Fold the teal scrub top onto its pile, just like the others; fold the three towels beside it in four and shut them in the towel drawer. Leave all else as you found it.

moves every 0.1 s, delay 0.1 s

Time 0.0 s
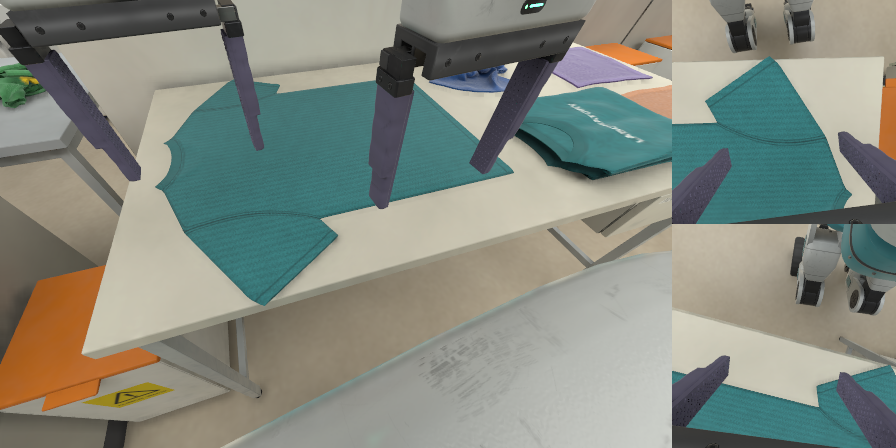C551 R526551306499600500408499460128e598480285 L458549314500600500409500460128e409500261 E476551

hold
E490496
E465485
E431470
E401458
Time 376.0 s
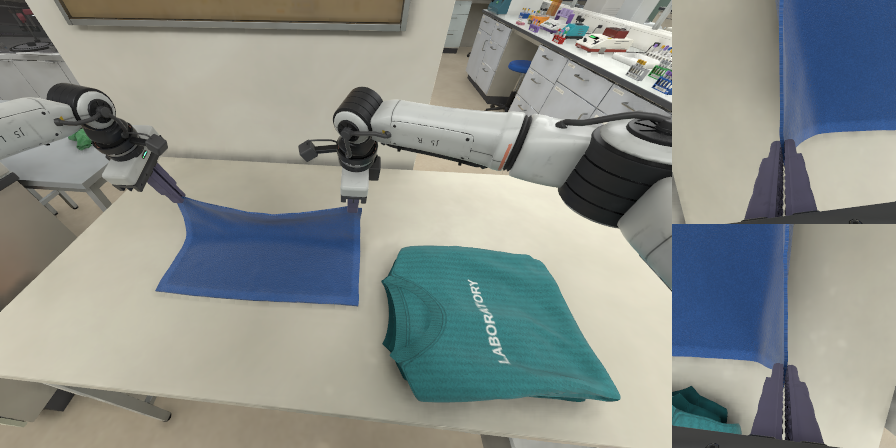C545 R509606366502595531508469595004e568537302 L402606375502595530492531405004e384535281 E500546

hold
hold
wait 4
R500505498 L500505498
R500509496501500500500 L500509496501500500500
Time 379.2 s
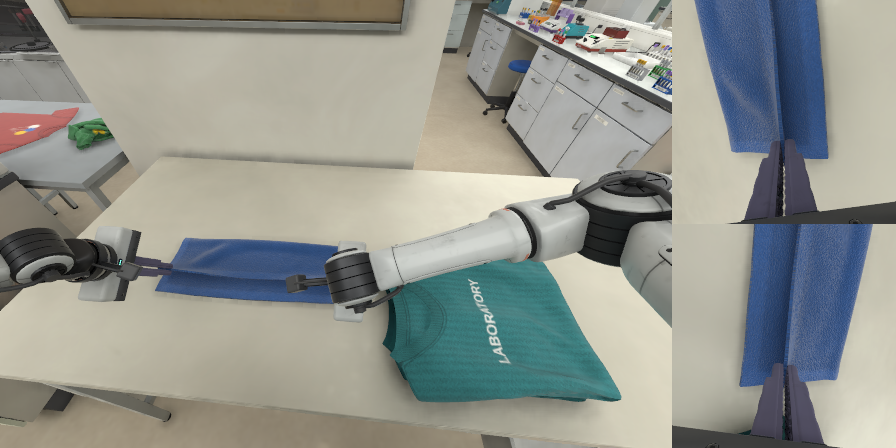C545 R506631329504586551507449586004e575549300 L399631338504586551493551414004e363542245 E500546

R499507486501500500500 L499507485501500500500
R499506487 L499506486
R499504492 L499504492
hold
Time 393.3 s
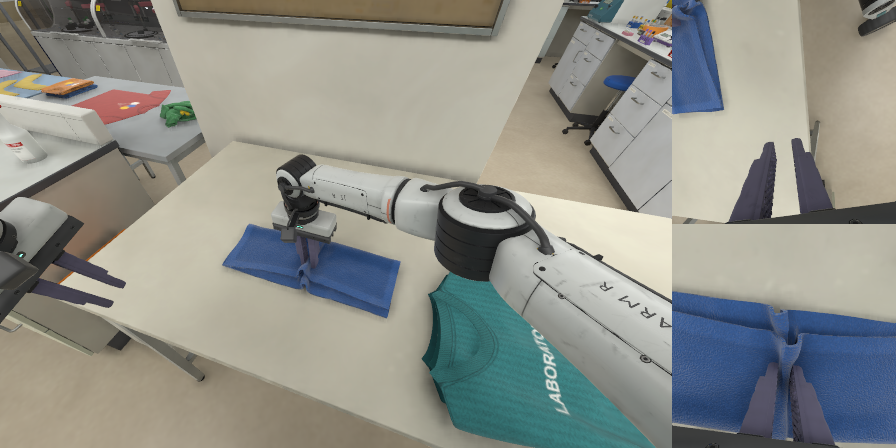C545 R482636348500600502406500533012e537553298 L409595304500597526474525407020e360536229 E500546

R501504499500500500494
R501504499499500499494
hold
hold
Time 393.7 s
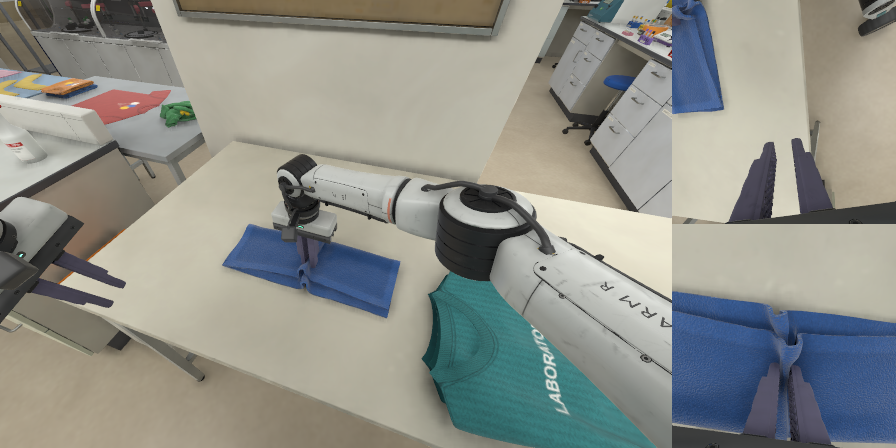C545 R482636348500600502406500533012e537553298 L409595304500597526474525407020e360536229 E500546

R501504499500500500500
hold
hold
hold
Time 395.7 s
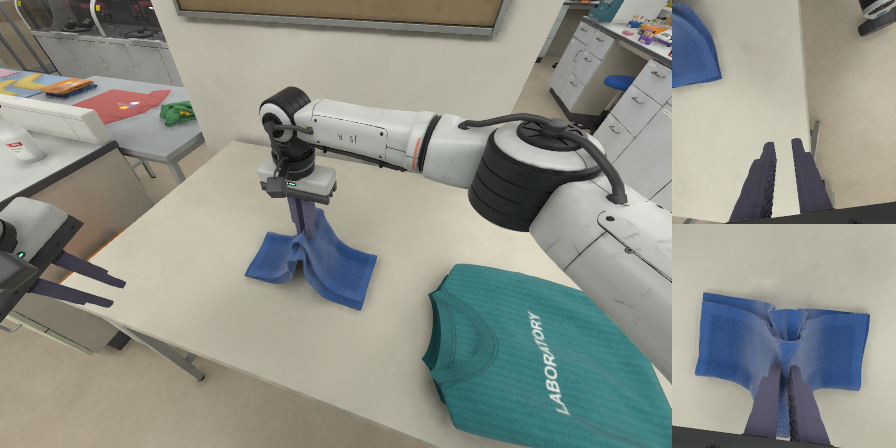C545 R482606346502600505406500533011e544537301 L409595304500597526474525407020e360536229 E500546

R500472498501499500500
R501472498
R501472498501500499500
R501473497
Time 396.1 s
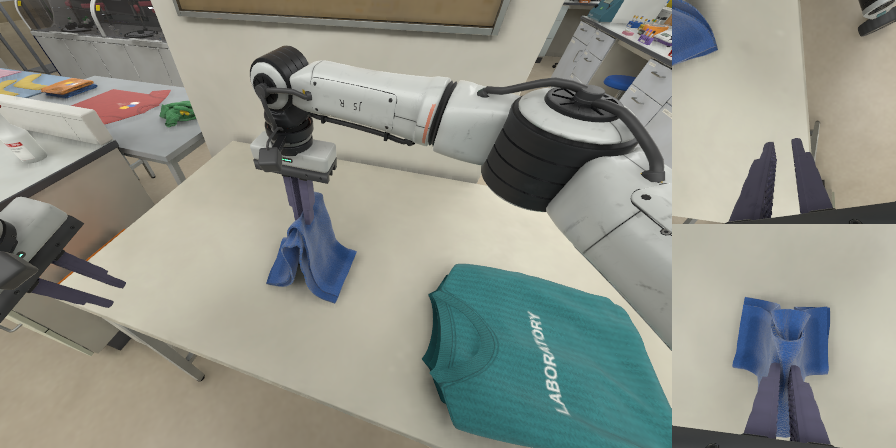C545 R483594345502600507405500532011e545530301 L409595304500597526474525407020e361536229 E500546

R501474497
R501475497501499500500
R503475495
R505475491501500499500
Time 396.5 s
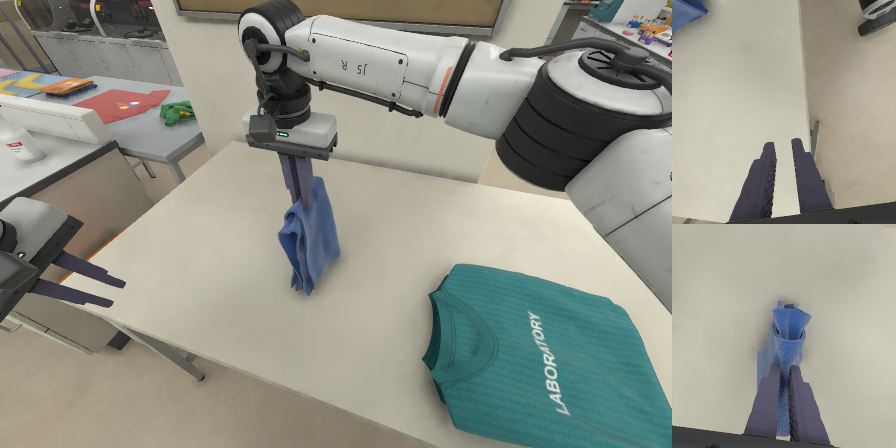C546 R483581344502600508405500531011e546522300 L409595304500597526474525407020e361536229 E500546

R509474487501500499500
R512473483501499499500
R515473481501499499500
R516473479
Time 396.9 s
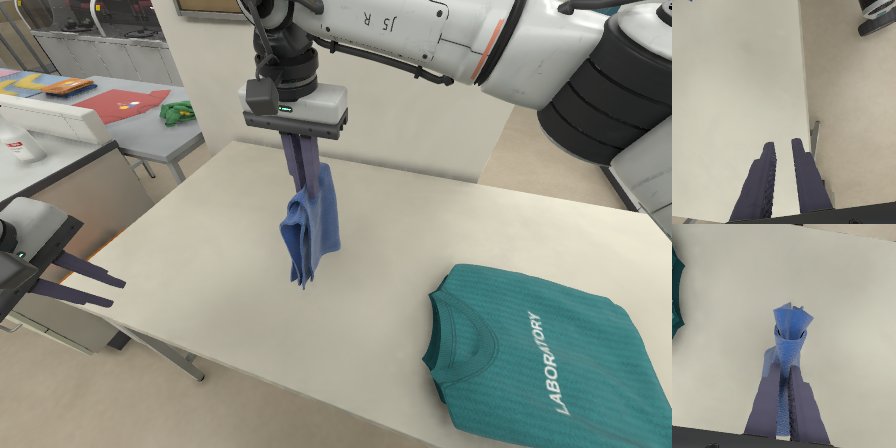C545 R487571338503599511405500531011e551517300 L409595304500597526474525407020e361536229 E500546

R516475478501500499500
R516477479e520482494
R515480481501499499500e518479492
R512483483e515483492
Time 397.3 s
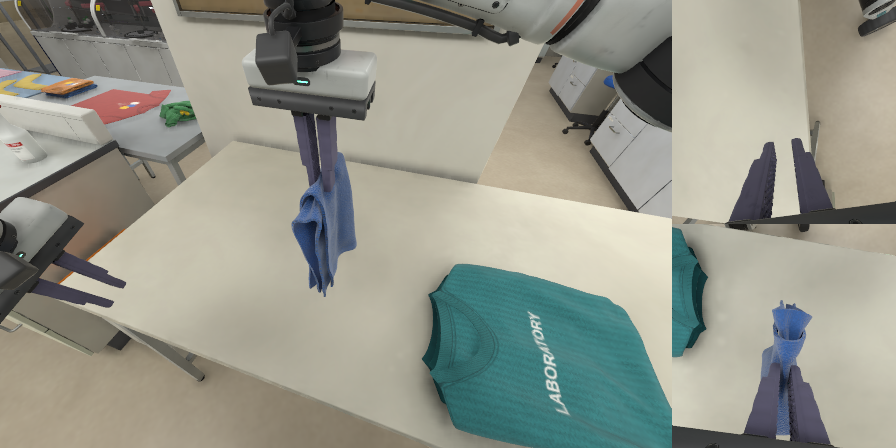C545 R494560329504599513405500531011e561510298 L409596304500597526474525407020e361536229 E500546

R509488488
R506492492
hold
hold
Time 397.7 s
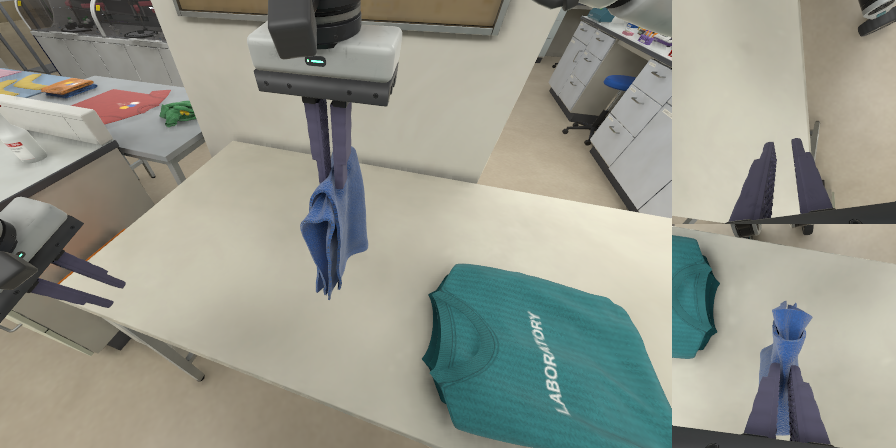C545 R498555324504599513405500530011e566505295 L409595304500597526474525407020e360536229 E500546

R500500500
hold
hold
hold
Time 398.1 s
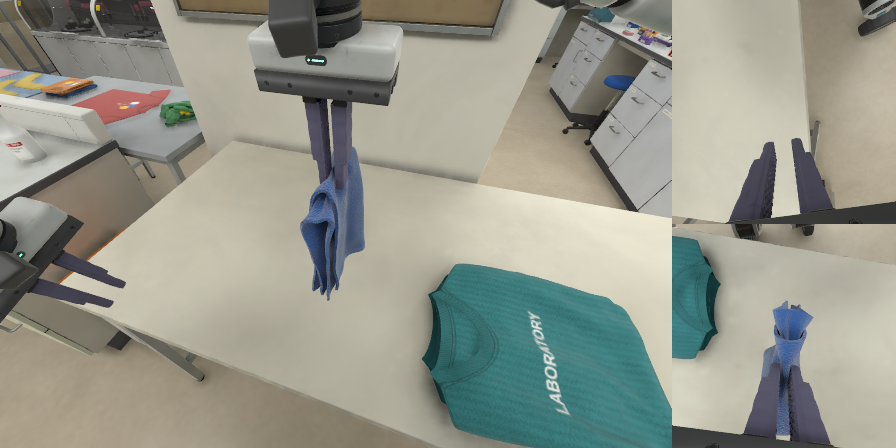C545 R498555324504599513405500530011e566505295 L409595304500597526474525407020e361536229 E500546

hold
hold
hold
hold
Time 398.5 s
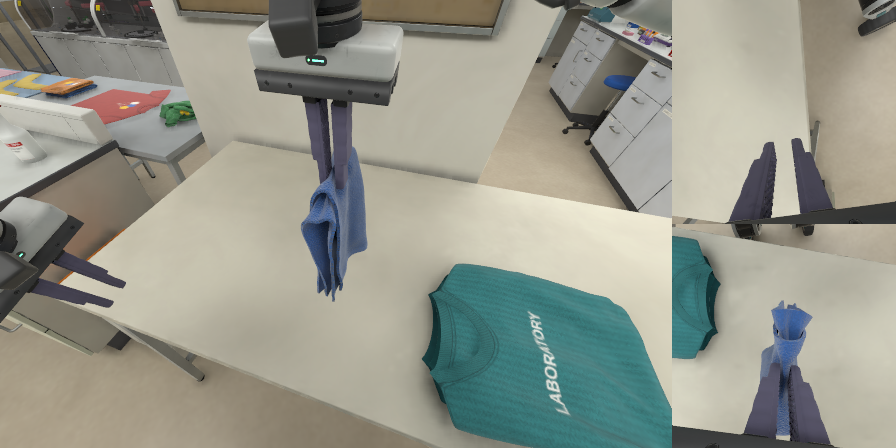C545 R498555324504599513405500530011e566505295 L409595304500597526474525407020e361536229 E500546

hold
hold
hold
hold
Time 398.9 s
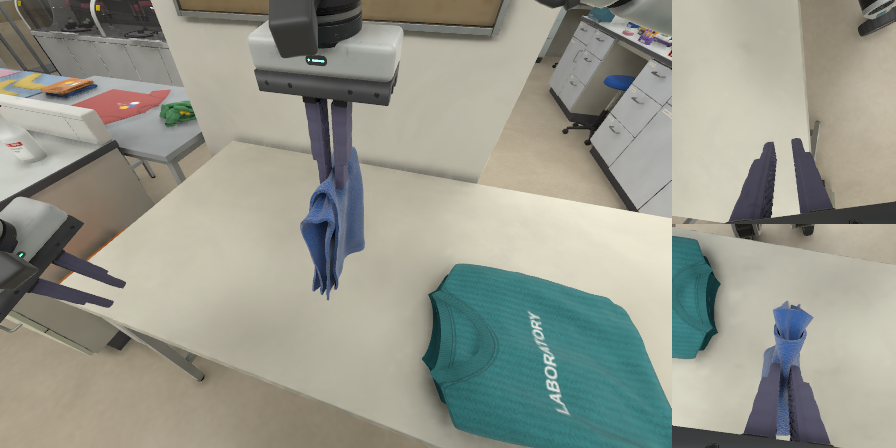C545 R498555324504599513405500530011e566505295 L409595304500597526474525407020e361536229 E500546

hold
hold
hold
hold
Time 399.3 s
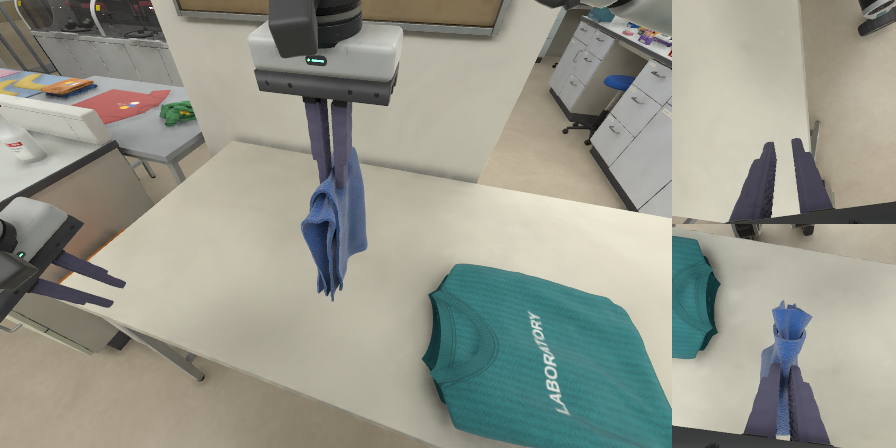C545 R498555324504599513405500530011e566505295 L409595304500597526474525407020e361536229 E500546

hold
hold
hold
hold
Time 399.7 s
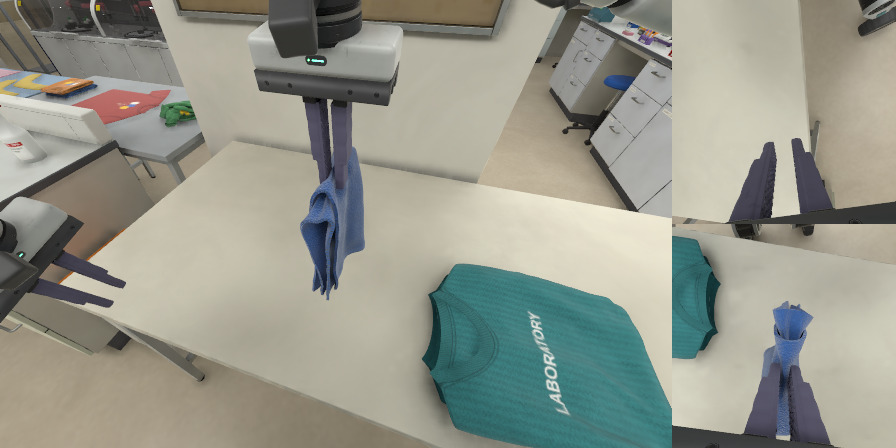C545 R498555324504599513405500530011e566505295 L409595304500597526474525407020e361536229 E500546

hold
hold
hold
hold
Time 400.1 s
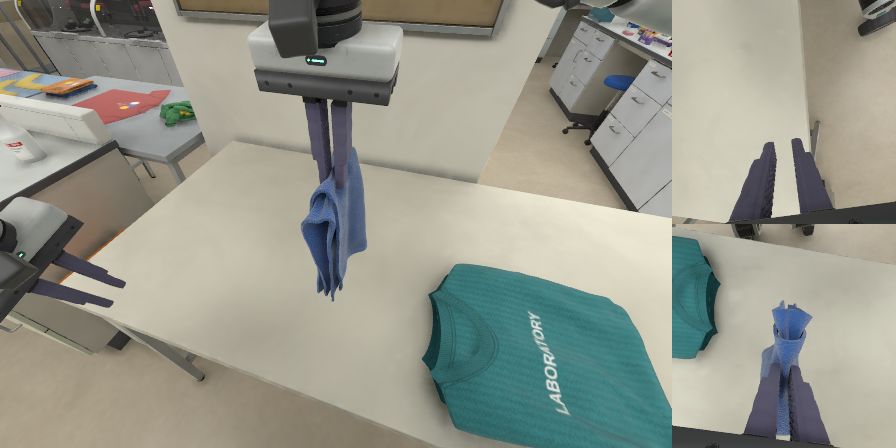C545 R498555324504599513405500530011e566505295 L409595304500597526474525407020e361536229 E500546

hold
hold
hold
hold
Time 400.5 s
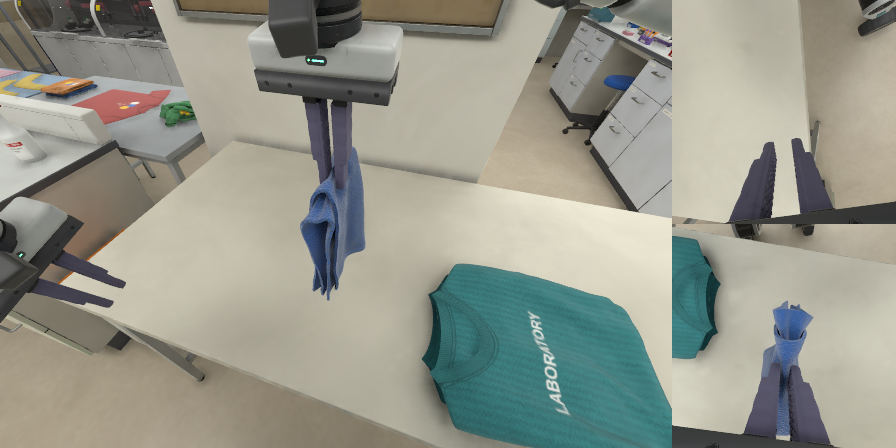C545 R498555324504599513405500530011e566505295 L409595304500597526474525407020e361536229 E500546

hold
hold
hold
hold
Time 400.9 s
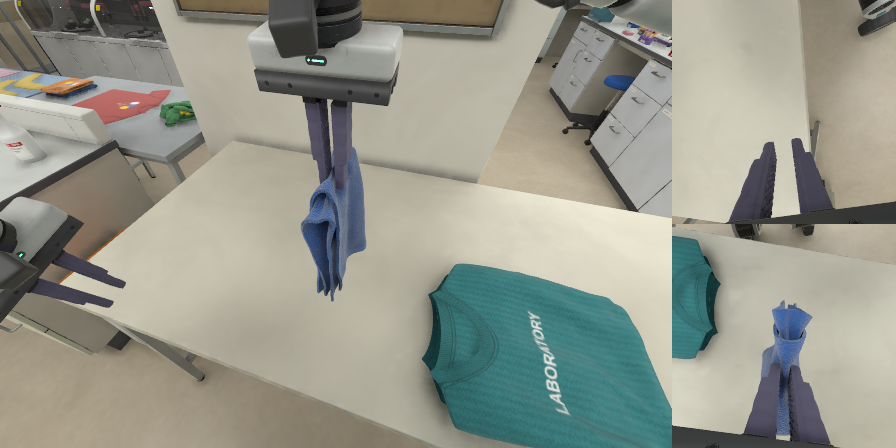C545 R498555324504599513405500530011e566505295 L409595304500597526474525407020e361536229 E500546

hold
hold
hold
hold
B500500499
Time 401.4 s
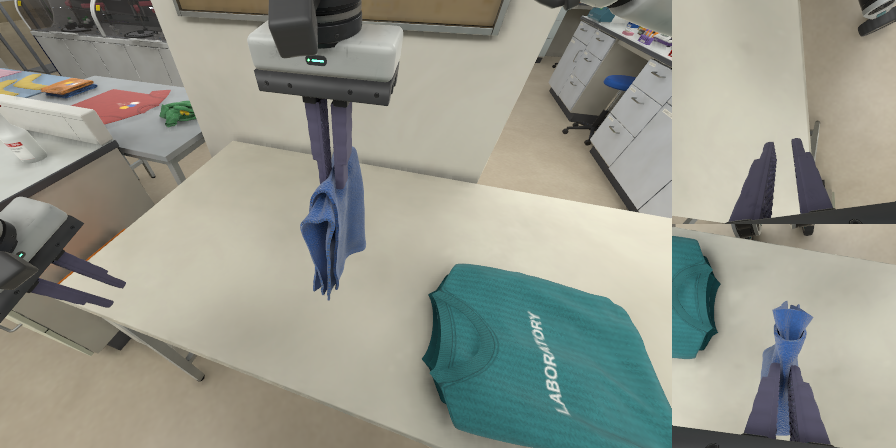C545 R498555324504599513405500530011e566505295 L409595304500597526474525407020e361536229 E500546

B500500495
B500500486
B500500476
L501500501 B500500466
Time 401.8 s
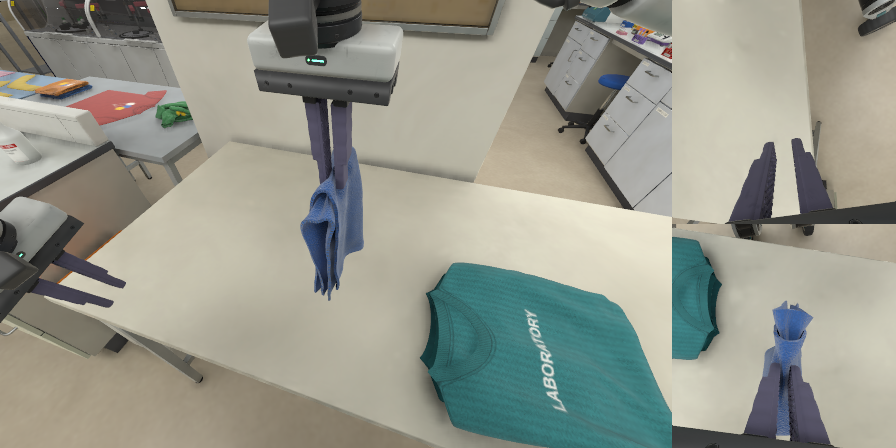C545 R498555324505599513405500530011e566505295 L409595304500597526474525407020e361536229 E500546

R501500500 B500500457
B500500449
R501500500 L501500500 B500500442
R501500500500501500500 B500500435
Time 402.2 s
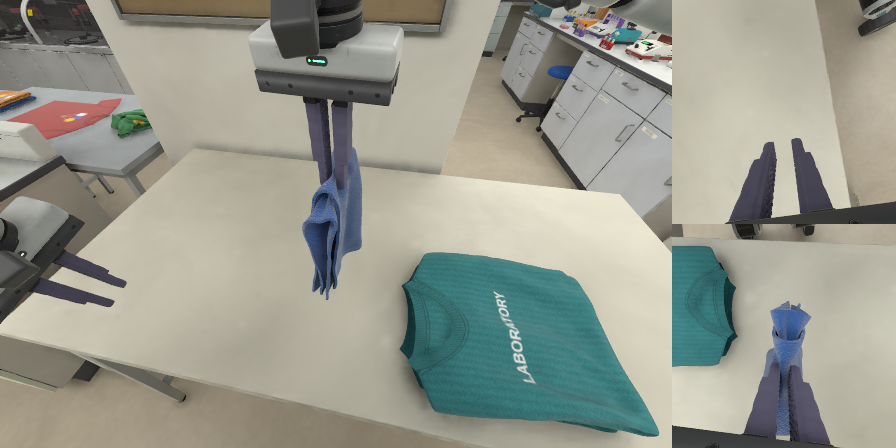C545 R498556324504599513404500530011e568505294 L409595304500597526474525407020e361536232 E500546

B500500429
B500500425
B500500423
B500500421
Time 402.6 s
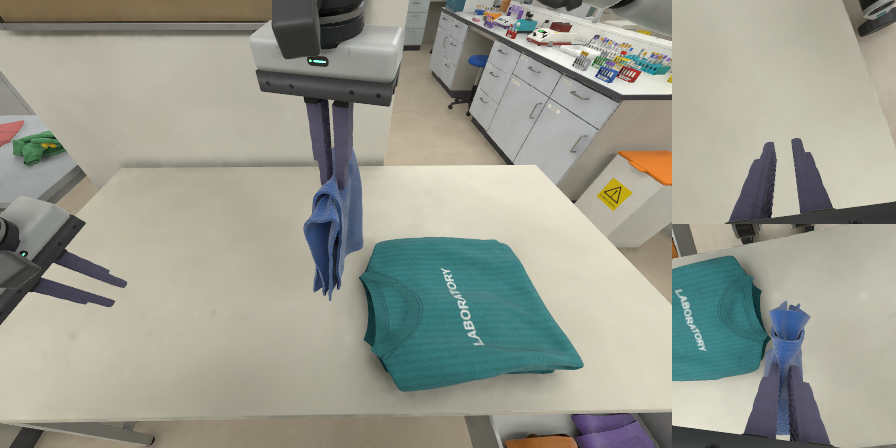C546 R498556324504599513405500530011e566505295 L409596304500597526474525407020e361536229 E500546

B500500420
B500500421
B500500424
B500500427
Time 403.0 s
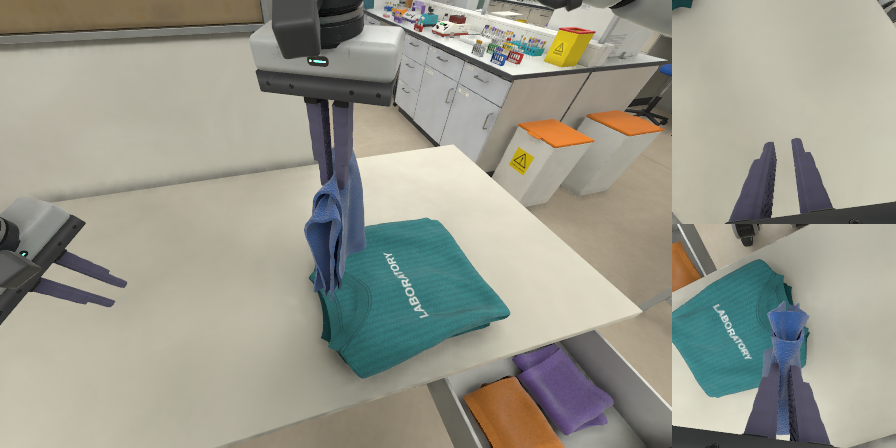C546 R498556324504599513405500530011e566505295 L409596304500597526474525407020e361536229 E500546

L500500500 B500500431
B500500437
B500500444
B500500452
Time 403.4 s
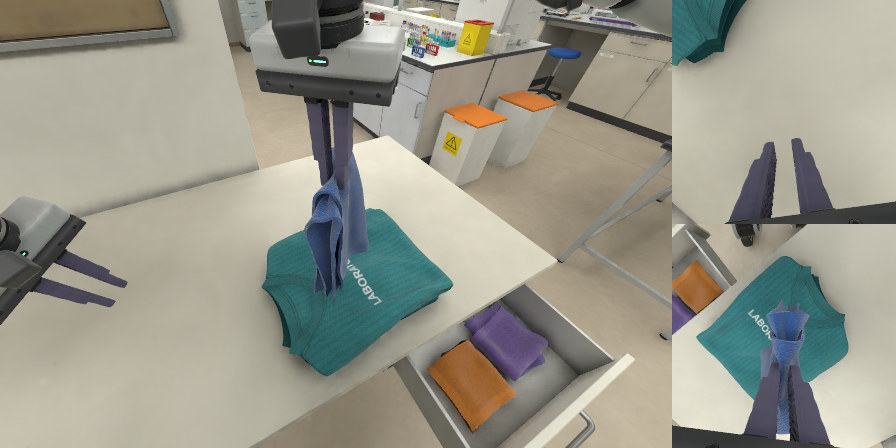C546 R498556324504599513405500530011e566505295 L409596304500597526474525407020e360536229 E500546

B500500460
B500500470
R499499500 L499500499 B500500479
B500500489
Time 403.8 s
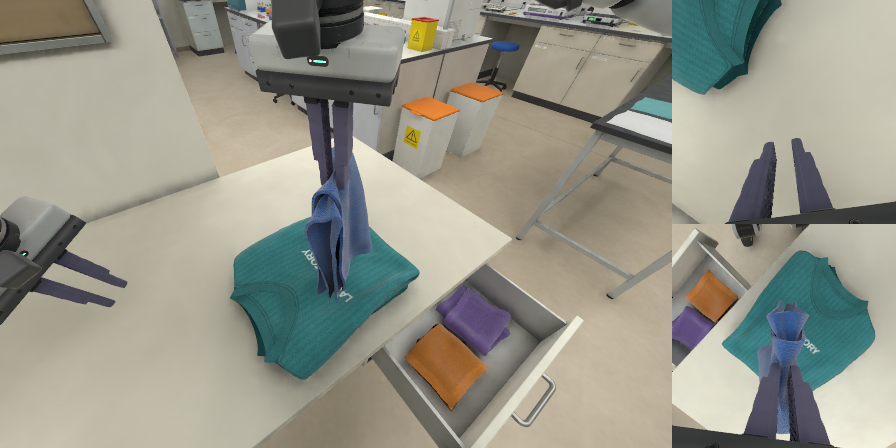C546 R498556324504599513405500530011e566505295 L409596304500597526474525407020e361536230 E500546

hold
R499500500
hold
R500500500
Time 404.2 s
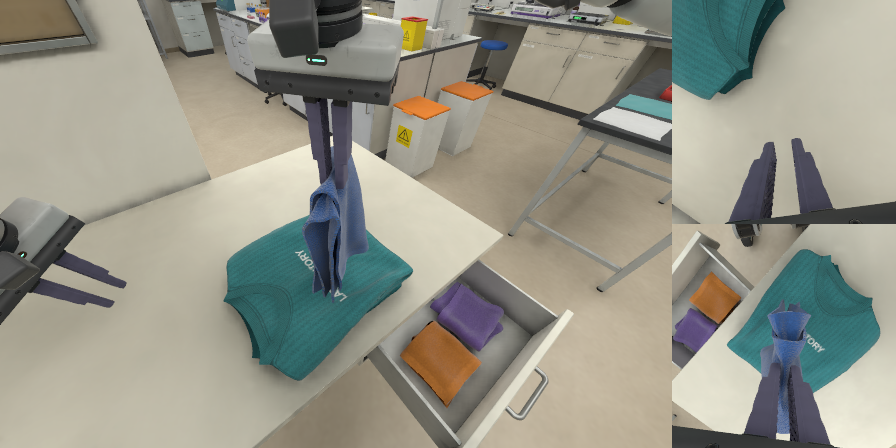C545 R498555324504599513405500530011e566505295 L409596304500597526474525407020e361536229 E500546

hold
hold
hold
hold
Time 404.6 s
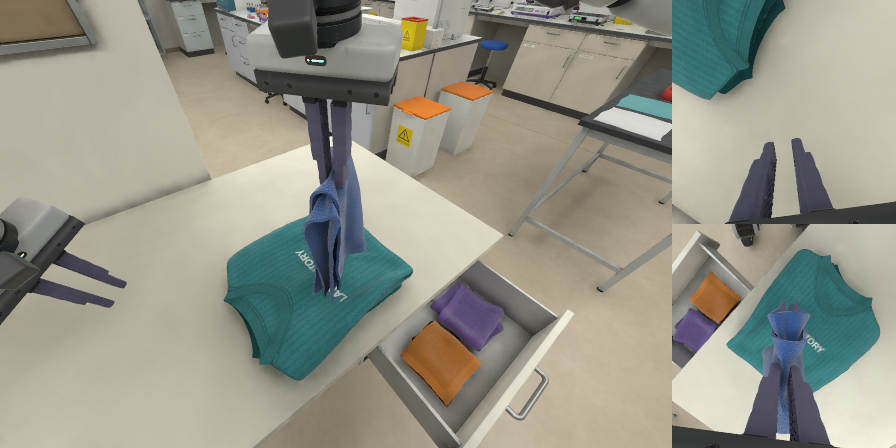C545 R498555324504599513405500530011e566505295 L409596304500597526474525407020e361536229 E500546

hold
hold
hold
hold
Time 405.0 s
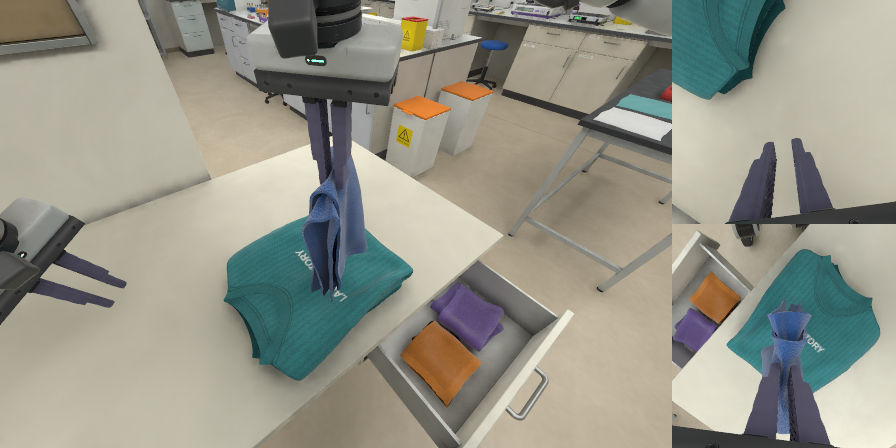C545 R498555324504599513405500530011e566505295 L409596304500597526474525407020e361536229 E500546

hold
hold
hold
hold
